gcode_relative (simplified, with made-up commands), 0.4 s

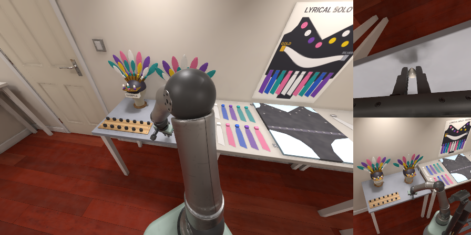R 492 -67 39, 22 -26 -94, 79 62 2, 14. Base. Head -27 40. Camera 9 112 612, 68 -35 -64, -45 -89 0

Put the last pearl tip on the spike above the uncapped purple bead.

G91 G1 X5.5 Y-9.7 Z85.8 A16.3 B-6.7 C-11.6 S0.0
